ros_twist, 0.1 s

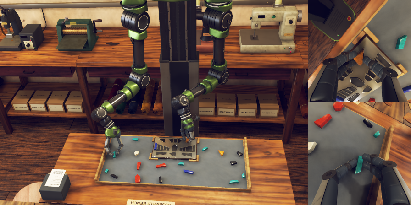R 494 -346 895, 70 11 -71, 42 -86 28, 11, tips 0 -14 145, 12 14 146, -12 13 147. L 381 64 906, 0 0 -100, 80 59 1, 14, tips 0 16 146, 12 -15 147, -12 -15 147. Base. Camera 1913 122 2356, -78 -12 -61, -10 99 -7

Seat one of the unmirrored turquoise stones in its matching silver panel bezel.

right_twist: {linear: {x: 0.000, y: 0.000, z: 0.000}, angular: {x: 0.00, y: 0.00, z: 0.00}}
right_gripper: {position: 0.007}
right_thumb: {thumb_x: 0.000, thumb_y: -0.027, thumb_z: -0.001}
right_index: {index_x: 0.000, index_y: 0.020, index_z: 0.000}
right_middle: {middle_x: 0.000, middle_y: 0.026, middle_z: 0.000}
left_twist: {linear: {x: -0.002, y: 0.004, z: 0.001}, angular: {x: 0.00, y: 0.00, z: 0.00}}
left_gripper: {position: 0.020}
left_thumb: {thumb_x: 0.000, thumb_y: 0.025, thumb_z: 0.002}
left_index: {index_x: 0.000, index_y: -0.023, index_z: 0.001}
left_middle: {middle_x: 0.000, middle_y: -0.022, middle_z: 0.000}
cmd_vel: {linear: {x: 0.000, y: 0.000}, angular: {z: 0.00}}
